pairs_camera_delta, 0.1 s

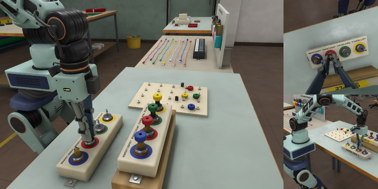R -147 103 561, 4 89 46, 26 -45 85, 13. Base. Camera 1277, -3 -89 -46

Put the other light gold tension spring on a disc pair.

position x=+0 y=+0 z=+0 grip=-2 | base forward=+0 left=+0 turn_left=+0.0
